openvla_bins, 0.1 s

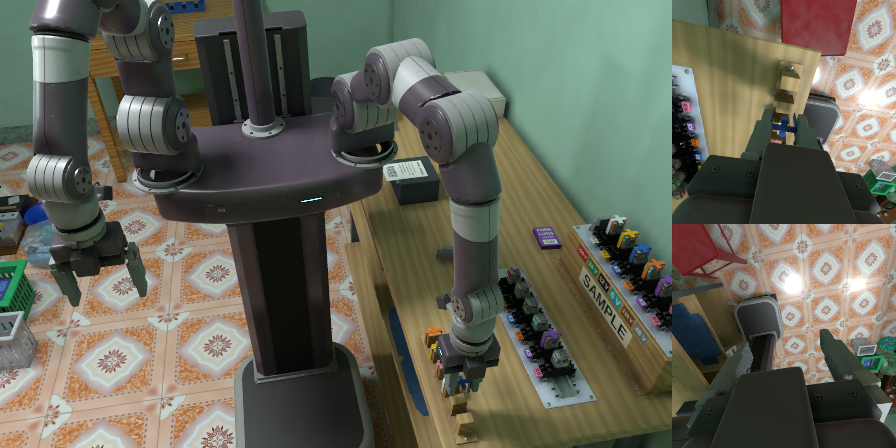R -364 107 913, 3 76 65, -99 13 -10, 94. L 227 288 1027, 4 76 65, -99 13 -9, 33. Base. Camera 985, -3 -76 -65

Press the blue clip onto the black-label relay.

128 128 128 128 128 128 255 133 118 128 128 128 128 61 128 128 128
